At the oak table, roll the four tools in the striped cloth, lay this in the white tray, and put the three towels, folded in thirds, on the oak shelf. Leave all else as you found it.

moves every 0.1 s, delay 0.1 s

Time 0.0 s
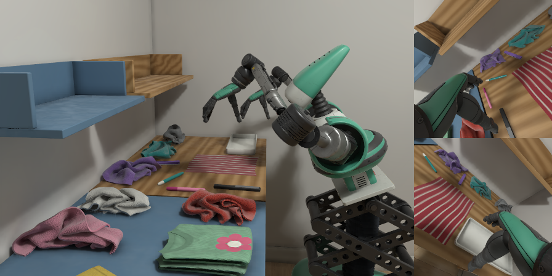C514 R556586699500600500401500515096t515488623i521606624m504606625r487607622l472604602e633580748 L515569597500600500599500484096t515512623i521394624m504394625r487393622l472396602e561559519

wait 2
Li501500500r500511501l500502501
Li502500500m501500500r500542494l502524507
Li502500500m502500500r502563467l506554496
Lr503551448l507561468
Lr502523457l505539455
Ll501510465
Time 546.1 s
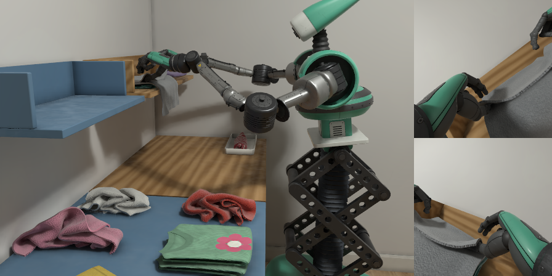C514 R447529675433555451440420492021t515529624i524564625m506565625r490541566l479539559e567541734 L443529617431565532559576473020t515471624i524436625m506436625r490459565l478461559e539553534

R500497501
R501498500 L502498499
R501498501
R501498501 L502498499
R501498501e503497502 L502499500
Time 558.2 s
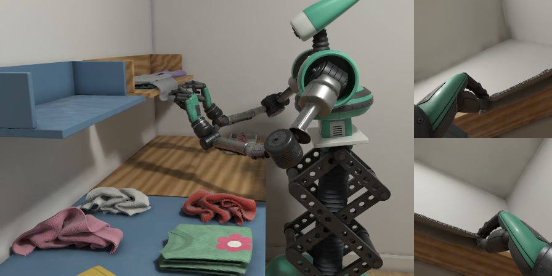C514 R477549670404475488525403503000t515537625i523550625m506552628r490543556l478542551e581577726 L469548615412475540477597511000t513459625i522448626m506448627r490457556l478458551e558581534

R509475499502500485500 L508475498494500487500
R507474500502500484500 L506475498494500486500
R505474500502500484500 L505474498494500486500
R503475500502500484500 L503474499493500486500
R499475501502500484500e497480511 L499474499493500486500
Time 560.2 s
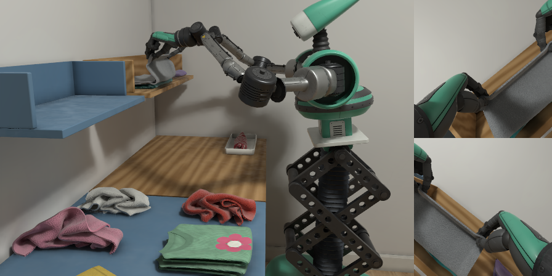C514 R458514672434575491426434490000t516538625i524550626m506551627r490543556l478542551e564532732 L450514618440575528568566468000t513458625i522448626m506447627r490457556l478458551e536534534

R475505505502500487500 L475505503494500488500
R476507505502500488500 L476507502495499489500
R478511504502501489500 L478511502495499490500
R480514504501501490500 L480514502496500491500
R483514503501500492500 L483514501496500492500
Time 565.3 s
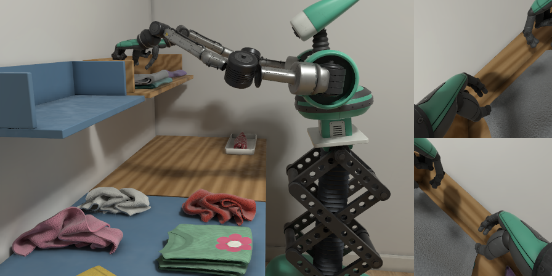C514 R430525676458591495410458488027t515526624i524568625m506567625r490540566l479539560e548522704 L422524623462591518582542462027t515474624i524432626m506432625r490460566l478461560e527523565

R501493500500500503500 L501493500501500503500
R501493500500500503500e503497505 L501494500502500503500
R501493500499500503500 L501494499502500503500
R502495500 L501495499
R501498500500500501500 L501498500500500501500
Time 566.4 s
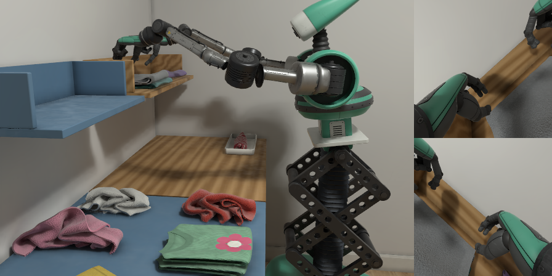C514 R430521676452588494413452489027t515526624i524568625m506567625r490540566l479539560e549522707 L422519623456588520580548463027t515474624i524432626m506432625r490460566l478461560e527523561

R505498500t500486500i500513500m500514500 L505498499t500513500i500487500m500487500
R509496501500501501500t500483500i500516500m500516500 L509496497501500501500t500517500i500484500m500484500
R513494502t500486500i500514500m500513500 L513494496501499501500t500515500i500486500m500486500
R520493502500502501500t500491500m500508500 L519492493501499501500t500509500
R527491502500503502500 L524490492500499501500
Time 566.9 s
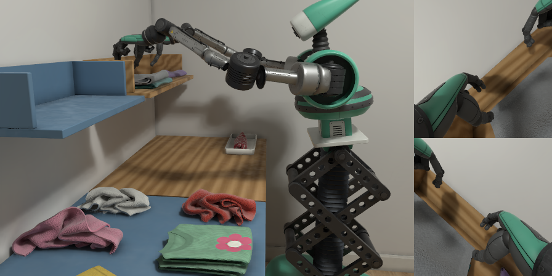C514 R433520676451587494414451489058t515510625i524583625m506584625r490540566l479539560e551523711 L425518622455587521579549464058t515489625i524417626m506417625r490460566l478461560e528524557

R532490503500503502500 L529490490500499501500
R535489503500503502500 L533489490501498502500
R538489504500504501500e519499526 L535490489
R539491505500504500500 L536491488501498500500
R539493506500504500500 L537494487500498500500
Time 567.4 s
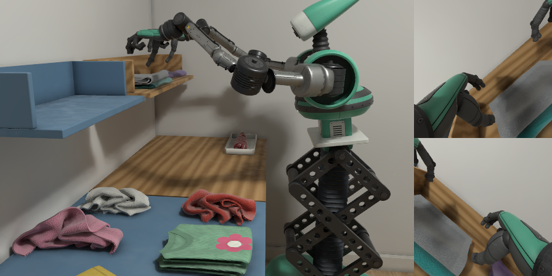C514 R448515678448585497415448494070t515504625i524589625m506589625r490540566l479539560e559524725 L439513617452585520579552467070t515496625i524411626m506411625r490460566l478461560e532527543

R539496506500505499500 L537495487500498500500
R540498507500505499500 L536497488500498499500e513498478
R540499507500505499500 L536498488500498498500e515497477
R540499508500505498500 L537499487499498498500
R540499508500505498500 L537499487499498498500
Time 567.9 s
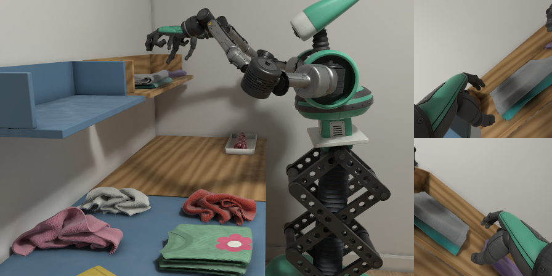C514 R471513681447585502415447502070t515504625i524589625m506589625r490540566l479539560e569525735 L460511610451585518580553471070t515496625i524411626m506411625r490460566l478461560e539527530

R539499507500505498500e520495514 L536499488500498498500
R538500507500505498500 L534499488500497498500
R535499506500504498500 L531499489
R530500506500503498500 L528499491499498499500
R523499505500503499500 L521500493
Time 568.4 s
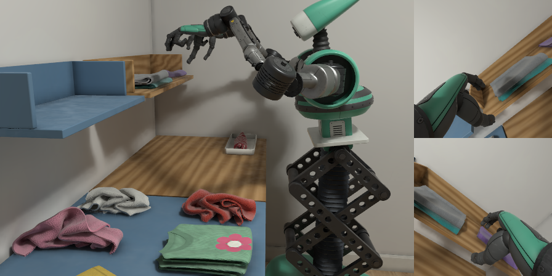C514 R489512685449586506415449509070t515504625i524589625m506589625r490540566l479539560e579524743 L477511604451586516582551474070t515496625i524411626m506411625r490460566l478461560e547527520

R517500503 L515500494500499499500
R510500502500502499500 L510500496
R506499501 L506500498
R503499500
hold
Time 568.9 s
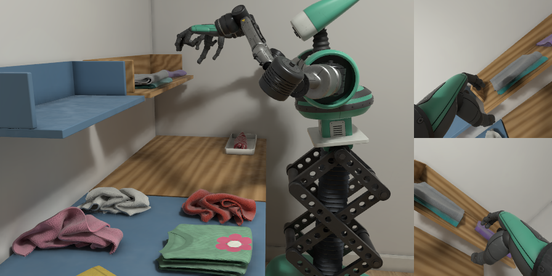C514 R499513687450586508415450513070t515504625i524589625m506589625r490540566l479539560e583524745 L486511601452586515583550475070t515496625i524411626m506411625r490460566l478461560e550527517

L500499500
hold
hold
hold
hold
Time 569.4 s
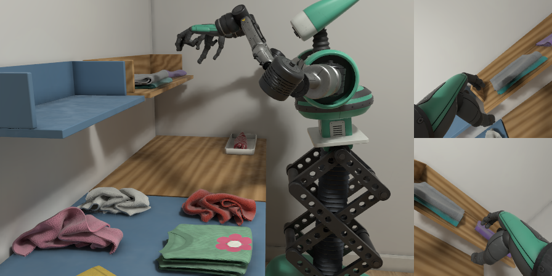C514 R499512687451587508414450513070t515504625i524589625m506589625r490540566l479539560e583524745 L486511601452587515583550475070t515496625i524411626m506411625r490460566l478461560e550527517

hold
hold
hold
hold
hold
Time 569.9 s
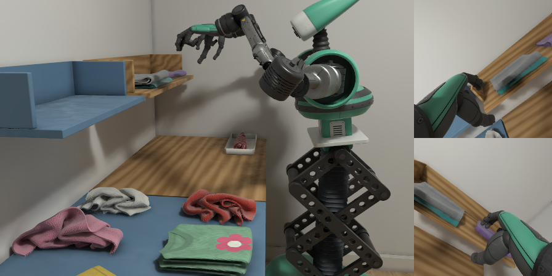C514 R499512687451587508414450513070t515504625i524589625m506589625r490540566l479539560e583524745 L486511601452587515583550475070t515496625i524411626m506411625r490460566l478461560e550527517

done
